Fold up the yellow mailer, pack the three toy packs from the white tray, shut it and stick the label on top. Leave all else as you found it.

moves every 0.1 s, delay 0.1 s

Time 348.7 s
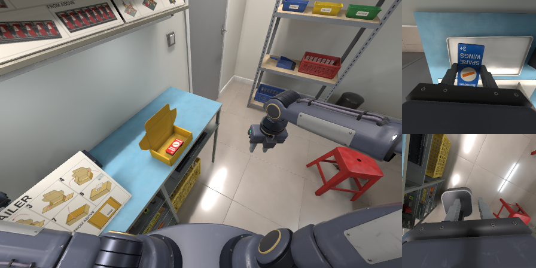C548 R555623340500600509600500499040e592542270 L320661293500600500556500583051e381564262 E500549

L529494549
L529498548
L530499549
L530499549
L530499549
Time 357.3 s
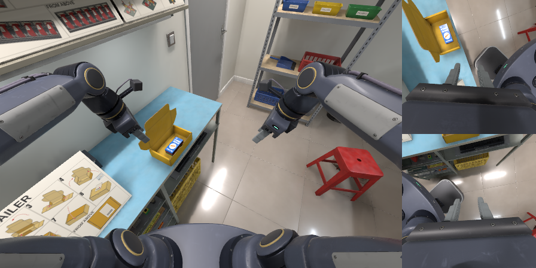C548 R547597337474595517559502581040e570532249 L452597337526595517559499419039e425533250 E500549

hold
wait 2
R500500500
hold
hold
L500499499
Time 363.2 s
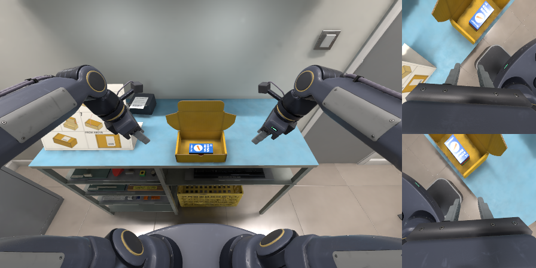C548 R547599337474595517559502581040e571532250 L452599337526595517559499419039e424533250 E500549

R500521499e500522500 L500521499e500522500
R500520499e500521499 L500520499e500521500
R500520499e500521500 L500520499e500521500
R500521499e500521500 L500521499e500521500
R500519499e499521500 L500519499e500521500
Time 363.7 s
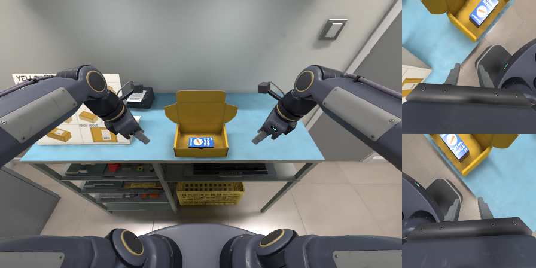C548 R547599337474595517559502581040e571531250 L452599337526595517559499419039e424532250 E500549

R500516499e499521499 L500516499e501521499
R500511499e498518499 L500511499e501518499
R500505499e499510499 L500505499e501510499
L500501499
hold
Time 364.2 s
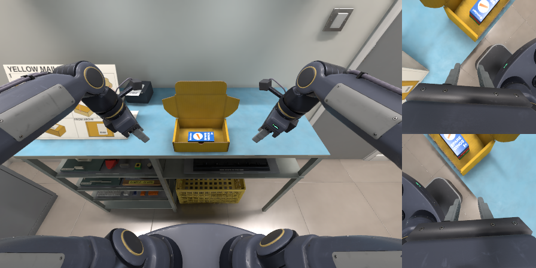C548 R547597337474595517559502581040e570532250 L452597337526595517559499419039e425533250 E500549

hold
hold
R496493508501495501500 L506489507502503500460
R492484517502490501500 L511476515504507500500
R489477527503486502500 L517465523505510500500
R486472532504483502500 L520459527506512499500
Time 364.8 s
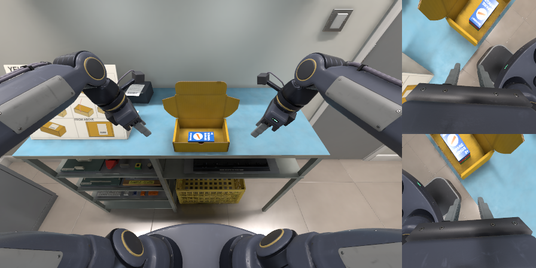C548 R544592343471594516548500587040e583536259 L456589343527594519552502414039e420534256 E500549

R484471534505482503500 L521457529506512499500
R483471535505482502500 L521456529506513499500
R484476535504482502500 L524459529507513500500
R484483535504482502500 L529464529507513500500
R484495537504482503500 L537475530507513499500
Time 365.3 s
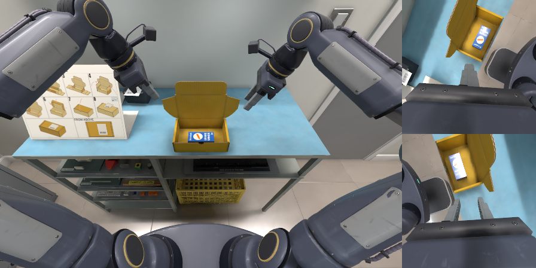C548 R537580360463592512521496598040e594547283 L466570356532592522533511406000e412540275 E500549

R484506536505483503500 L544486531507513499500
R485515527503488502500 L547494530507513499500
R485518516502494501500 L549495528507513500500
R484521508501498500500 L548497528507512500500
R484522504 L549499527507512499500
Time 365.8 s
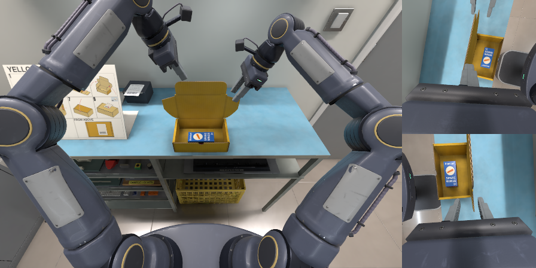C548 R529585374458590508500491600040e589556303 L489564371538589524511521403000e423547300 E500549

R485522501501500500500 L548510521506509499500
R488518500501500500460 L544520512504505499500
R493511499 L536523505e514510514
L524520501
L513512499
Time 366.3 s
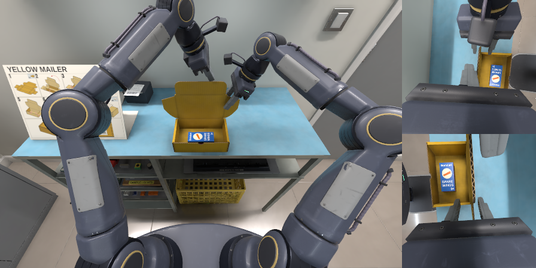C548 R523594375458590509500490600040e589558305 L512572380542587525501528404000e438553313 E500549

L504504498500500500500
hold
L499499499
hold
hold
hold
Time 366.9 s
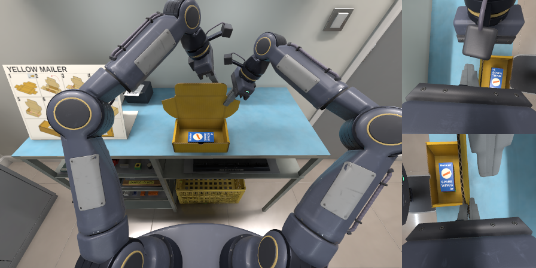C548 R523594375458590509500490600003e589558305 L513573380542587525501528404000e439553313 E500549

hold
R499499499
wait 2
R499500499 L499500488499500500500
L499501478497500500500
L499502473494500500500
L500505474492500500500
L501511475492501500500
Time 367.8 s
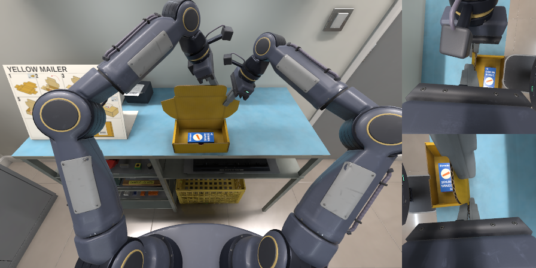C548 R523594375458590509499490599003e589558305 L513574372542589521501522403000e436551311 E500549

L501516477493501500500
R501499501 L499522482495501500500
L499525487
L499526493
L499522498e494507506
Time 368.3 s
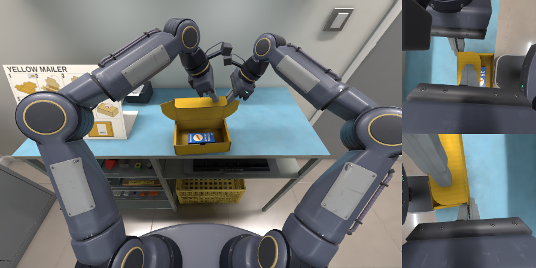C548 R523594375458590509499489599003e589558305 L513583365542589514501516401000e430551309 E500549

L499502500
R501499500499501500525 L497482500498500501500
R501499499499501500500 L486469504
L472470507
R499499499 L458480506499500500500
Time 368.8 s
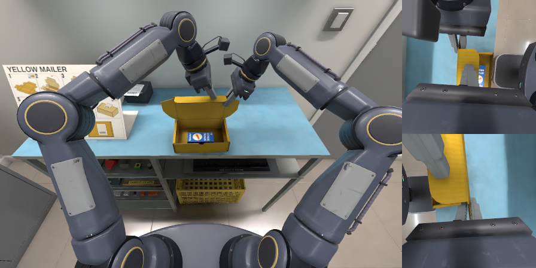C548 R523594375458590509500490600016e589558305 L510578366542590513500514401000e430551309 E500549

L448490503499500500540
L444496501498500500500
L443497500e471502486
L444497500499500500500
R502499499 L445499501499500500500
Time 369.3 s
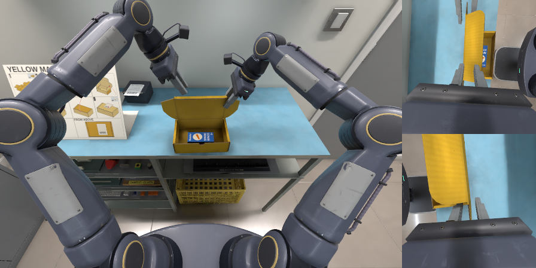C548 R523594375458590509500490600028e589558305 L483574368542590511500512401029e419551302 E500549

R511498499 L450505505499500500500
R521498499e510503496 L455512509
R524498499 L469518512499500501500
R521498499 L483520513
R513498499 L495515508
